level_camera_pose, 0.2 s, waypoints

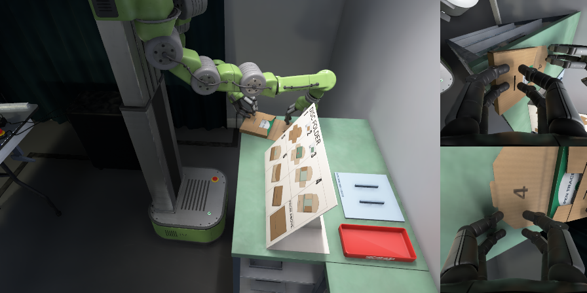R 304 834 990, -31 94 14, -86 -34 38, 31, tips 18 -24 146, 18 23 147, -18 22 146, -18 -22 146. L 118 814 1049, 62 74 -27, 68 -67 -29, 14, tips 18 15 147, 18 -15 147, -18 -15 147, -18 15 147. Base. Camera 1677, -3 70 71, 100 4 0
R576708497469594514414466538031t500500500i500500500m500500500r500500500 L529704512562574473568433471014t500500500i500500500m500500500r500500500 B500500500

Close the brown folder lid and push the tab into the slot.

R576708497468594514414465538031t500500501i500499500 L529705512562574473568433471025t500500501i500489503m500488503
